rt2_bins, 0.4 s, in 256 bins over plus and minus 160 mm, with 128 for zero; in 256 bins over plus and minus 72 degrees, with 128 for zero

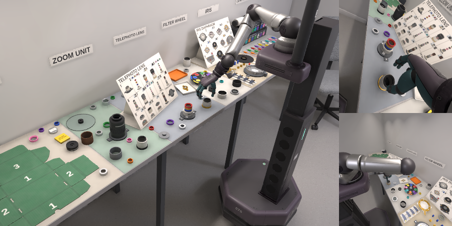R 381 214 80, 0 1 -100, 51 86 1, 64, tips 15 7 125, 24 86 125, 7 86 126, -10 40 65, -22 39 59. Base. Camera -535 1549 1056, 55 -61 -57, -73 -69 3

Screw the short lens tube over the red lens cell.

0 127 123 122 127 128 129 85 128 128 128 128 128 128 128 128 128 128 128 129 128 128 128 128 128 128
